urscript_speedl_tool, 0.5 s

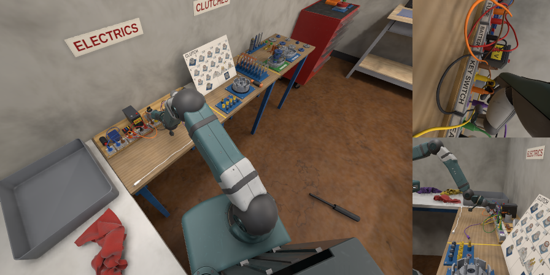R -275 720 712, 8 54 84, -99 -7 14, 6, tips 18 32 107, 18 62 108, 7 45 72. Base. Camera 1629, 0 81 59, 100 0 0

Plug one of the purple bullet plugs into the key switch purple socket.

speedl(in_tool([-0.010, -0.006, 0.001, 0.01, -0.02, -0.01]), a=5)
rq_move(231)
set_thumb([0.000, 0.002, -0.003])
set_index([-0.001, 0.003, -0.003])
set_middle([0.000, 0.000, 0.000])
set_base([0.000, 0.000, 0.000])
